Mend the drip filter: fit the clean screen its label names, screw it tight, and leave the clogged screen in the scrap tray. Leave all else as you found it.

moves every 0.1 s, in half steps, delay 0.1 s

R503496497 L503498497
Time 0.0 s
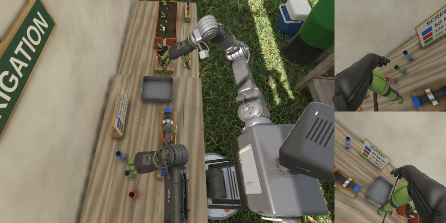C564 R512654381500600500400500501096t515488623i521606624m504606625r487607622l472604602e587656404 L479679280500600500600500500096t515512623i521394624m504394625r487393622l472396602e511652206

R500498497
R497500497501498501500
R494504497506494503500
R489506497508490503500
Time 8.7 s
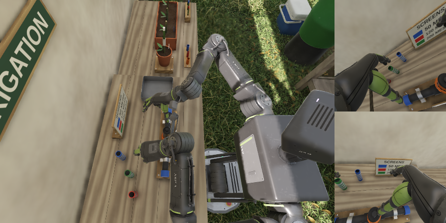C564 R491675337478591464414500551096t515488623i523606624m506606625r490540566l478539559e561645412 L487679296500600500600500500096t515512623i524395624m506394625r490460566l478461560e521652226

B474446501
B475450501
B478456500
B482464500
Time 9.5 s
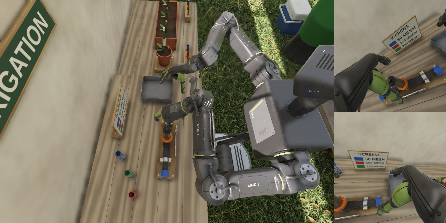C564 R507675370478590463414500550096t515488623i523606624m506606625r490540566l478539559e575644440 L504679329500600500600500500096t515512623i524395624m506394625r490460566l478461560e536652254

hold
hold
hold
hold
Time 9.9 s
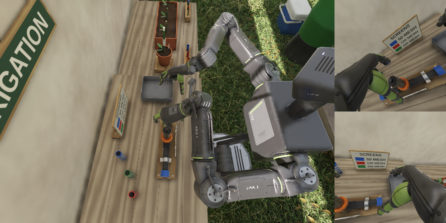C564 R506675369479591464414500550096t515488623i523606624m506606625r490540566l478539559e575645440 L503679327501600500600499500096t515512623i524395624m506394625r490460566l478461560e535652255

hold
hold
hold
hold
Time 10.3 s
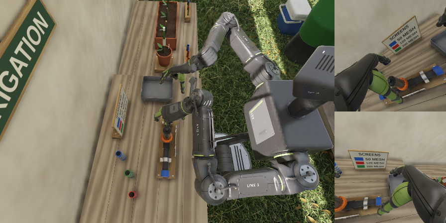C564 R507675370479591464414500550096t515488623i523606624m506606625r490540566l478539559e575644440 L503679328500600500600500500096t515512623i524395624m506394625r490460566l478461560e535652255

E507501
E529503
E562507
E594511
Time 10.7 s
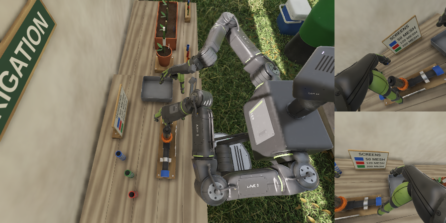C564 R507675370479591464414500550096t515488623i523606624m506606625r490540566l478539559e575645440 L503679328500600500600500500096t515512623i524395624m506394625r490460566l478461560e535652255

E613513
E612513
E592511
E558507
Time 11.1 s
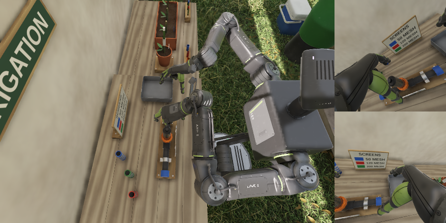C564 R507675369479591464414500550096t515488623i523606624m506606625r490540566l478539559e575645440 L503679328500600500600500500096t515512623i524395624m506394625r490460566l478461560e535652255

hold
hold
hold
hold
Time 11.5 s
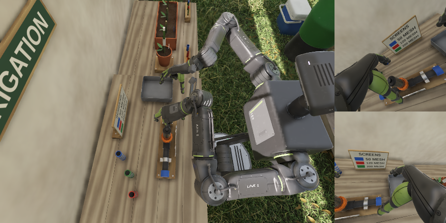C564 R507675370479591464414500550096t515488623i523606624m506606625r490540566l478539559e575645440 L503679328500600500600500500096t515512623i524395624m506394625r490460566l478461560e535652255

hold
hold
R508512479498510504500t500505501i500493501m500494500 L508488475500498500500t500495501i500507501m500506500e506476477
R514528459495520509500t500512501i500492501m500488500 L515478448500496500500t500488501i500515501m500512500e513462449
R522542434491528511500t500508501i501493501m500489500 L521470422500494500500t500487501i500514501m500512500e522456430
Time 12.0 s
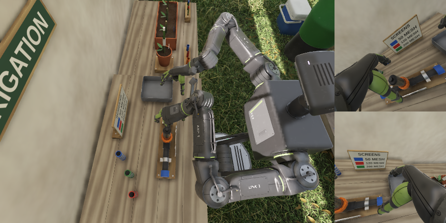C564 R508678366473589464418498557091t515494624i523599625m506600625r490540566l478539559e572644438 L504677323500600500600500502090t515506624i524403626m506400625r490460566l478461560e537647249

R527554417489536513500t500506500i501495500m500495500 L525464403500494500500t500488500i500504500m500511500e533450417
R528560413489542515500t500504500i500497500m500499500r500500499 L527460397500492500500t500489501i500504500m500505500r500500499l501500499e542452410
R528560413489542515500t500514501i499493501m500494500r500500497l501501498e394508377 L527458399500492500500t500497500i500503500m500504500r499500500l501500500e544470414
R526560413487542515500t500505500i500498500m500497500r500500499l501500500e406494354 L527460401500494500500t500489500i500505500m500505500r500500499l500500499e545486420
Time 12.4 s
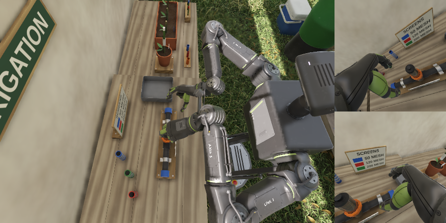C564 R512691348455583467437496578076t515503625i523593626m506593625r490540565l478539559e551645418 L510669302500600500600500507067t515493625i524411626m506410625r490460566l479461559e545639230

R526558413488542517500t500497500i500500499m501500500r500500501e421486337 L527458401500494500500t501478498i499510500m500511499r500500497l500500497e557476418
R528560413490542517500i500502499m500502500e440492325 L529458399500492498500t500503500i500499500m501500500r500500501l500500501e563478420
R524560413489540515500e462502325 L529458399500492498500l500500501e563492426
R507554427489538513500e483506357 L527460401498492500500r500500502
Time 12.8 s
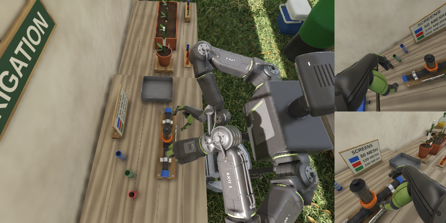C564 R516704330437574478464497593077t515501625i523593625m506593625r490540566l479539559e537644381 L515661280500600501599500512061t515489625i523413626m507414625r490460566l479461559e558635213

R485546443493534509500e494520394 L526462409498492500500m500498500
R464536463496528504500e496536438 L520468432
R450530477498522500500e495552472 L514478457500498500500
R442526485498518500500e497564484 L506488479
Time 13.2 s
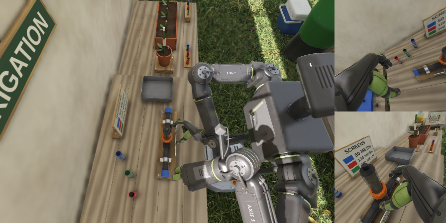C564 R509713320430571491486499599078t515500625i523593625m506593625r490540566l479539559e536652365 L519654264500600501599500516068t515494625i524412626m507412625r490460566l478461559e568637203

R446524485498520500500e498562482 L504496496498498500500
R465520487500534500500e504536453
R485512491500546500500e512504431 L502496504
R497510492500556502500e517494422
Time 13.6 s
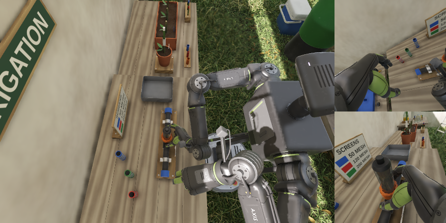C564 R500718318430571508511499599078t515500625i523593625m506593625r490540566l479539559e537659356 L519654263500600500599500517068t515494625i524412626m507412625r490460566l478461559e569636202

R499508494498560502500e525494419 Le500502500
R502506496498548500500e522498436
R500500500498530500500
R500498504500514500500
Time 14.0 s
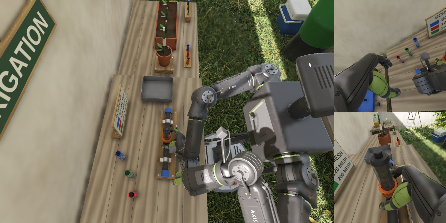C564 R500719318437571532545500589078t515500625i523593625m506593625r490540566l479539559e541659343 L520654263500600500599500517068t515494625i524412626m507412625r490460566l478461559e569636202

R502500504
L502498502
hold
hold
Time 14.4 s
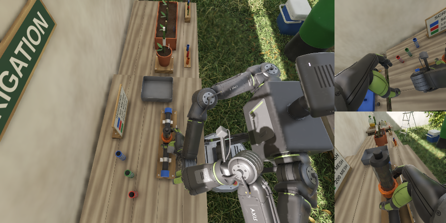C564 R500720318437571533546500589078t515500625i523593625m506593625r490540566l479539559e541660343 L519654263500600500599500517068t515494625i524412626m507412625r490460566l478461559e569636202

hold
R500498504
R501498508 L505496506
hold
hold
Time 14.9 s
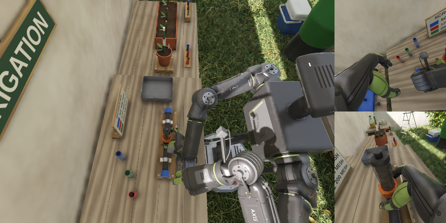C564 R500720319437571533546500589078t515500625i523593625m506593625r490540566l479539559e541659343 L520654263500600500599500517068t515494625i524412626m507412625r490460566l478461559e568636203

hold
Ri500498500m500499500
Rt500504500i500494500m500495500
Ri500494500
Ri500494500m500495500
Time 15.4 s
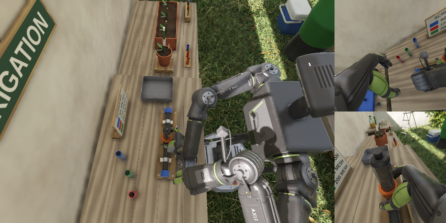C564 R500720319437571533546500589073t515502625i523589625m506590625r490540566l479539559e541659343 L520654263500600500599500517068t515494625i524412626m507412625r490460566l478461559e569636203

Rt500503500i500494500m500495500
Rt500503500i500494500m500495500
Rt500503500i500499500m500495500
Rt500504500m501500500
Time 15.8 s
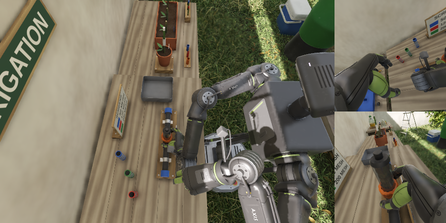C564 R500720319437571533546500589063t515506625i523584625m506584625r490540566l479539559e541660343 L520654263500600500599500517068t515494625i524412626m507412625r490460566l478461559e569636203

Rm500501500
Rt500504500
Rt500504500
Rt500504500
Rt500504500
Rt500504500
Rt500504500
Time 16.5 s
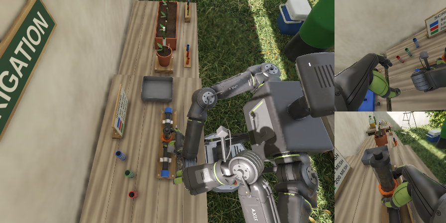C564 R500720319437571533546500589056t515514625i523585625m506585625r490540566l479539559e541660343 L520654263500600500599500517068t515494625i524412626m507412625r490460566l478461559e569636203

Rt500500499m500499500
Rt501517497i500490499m500491498r500500498l500501499
Rt502532492i499482498m500483496r500500497l500500497
Rt503541487i498478497m500479495r500500497
R502498504500498500500r500500497l501500497
R502498504498492500500t503542486i498477496m500478495r500500497
R505498506498484500500r500500497l501501498
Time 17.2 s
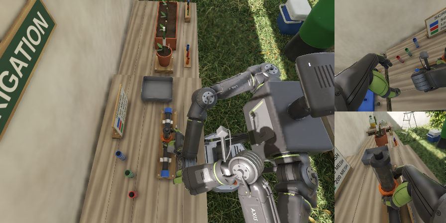C564 R500720319437571531544500590051t516516624i523582625m506583625r490540562l479539555e540659344 L520654263500600500599500517068t515494625i524412626m507412625r490460566l478461559e569636203

R505498506500474500500r500500497l500500498e489498529
R503498506500466500500e486506541
R503498506498460500500t502543485m500480495r500501497l500500498e484506550
R501498508498444502500e480506570
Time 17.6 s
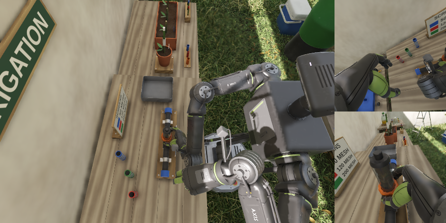C564 R500720319431571516523500597051t517515625i523581625m506582625r491540559l479539553e538659353 L520654263500600500599500517068t515494625i524412626m507412625r490460566l478461559e569636202

R497498510500422502500e481502596
R495498512500410502500t502543485r499501499l500501499
R493498513498406500500
R491500513500406500500e505454624
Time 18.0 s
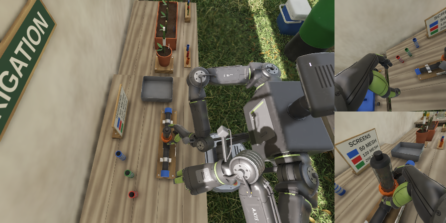C564 R500719319434570473462500592051t515516624i523581625m506582625r490541557l479540552e535654374 L520654263499600500599501517068t515494625i524412626m507412625r490460566l478461559e569636203

R489500511500406500500r500501499l500501499
R491500509500422500500
R492500505502446500500
R492500503502462502500
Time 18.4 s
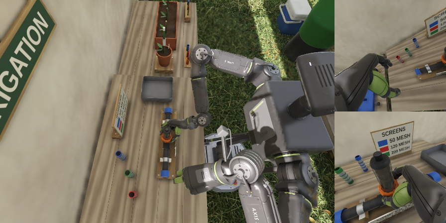C564 R501719320459571442418500558051t514516624i523581625m506582625r490542556l478541551e539648396 L520654264499600500599501517068t515494625i524412626m507412625r490460566l478461559e569636202

R492500503500468502500
R494500501500468500500e516506547
R496502496500466498500e527576580
R492502499500452500500e541600599
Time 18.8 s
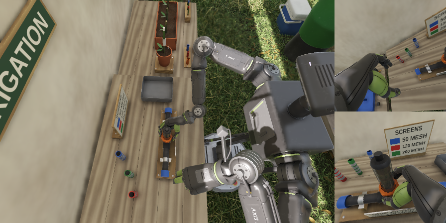C564 R501719320475571434407501536051t513516624i523581625m506582625r490542556l478541551e544653409 L520654263499600500599501517068t515494625i524412626m507412625r490460566l478461559e569636202

R488504503500432500500e546558582
R488504501500422500500t506542486r500501500e528504542 Le500498500
R490504497500426500500e500456496
R489504493498434502500
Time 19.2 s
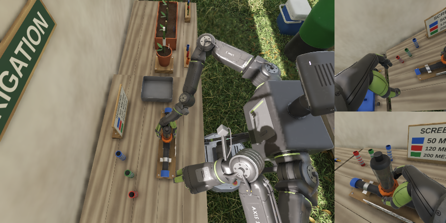C564 R500719320511571430401501485051t515515624i524581625m507582625r490543556l478541551e550655419 L520654264499600500599501517068t515494625i524412626m507412625r490460566l478461559e569636202

R487502493498436502500e461400407
R487498491498434502500e462428397
R489498491502430500500t503544485i498481497m499482496e463482407 L502498496
R491498489502428500500e464520413
